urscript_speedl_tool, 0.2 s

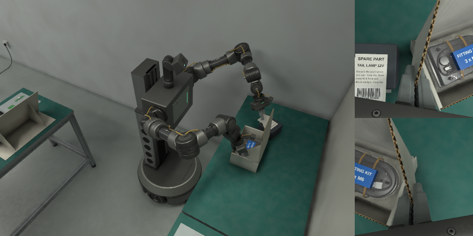R 353 1162 858, 50 86 -2, 5 -5 -100, 2. L 509 1162 1132, 27 87 -42, -88 6 -47, 2. Base. Camera 2097, -2 71 70, 100 3 0

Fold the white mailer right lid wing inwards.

speedl(in_tool([0.002, -0.056, 0.001, -0.33, 0.04, 0.60]), a=5) # right
rq_move(252) # right
speedl(in_tool([-0.001, 0.055, 0.003, 0.34, 0.03, -0.63]), a=5) # left
rq_move(255) # left
set_base([0.000, 0.000, 0.00])
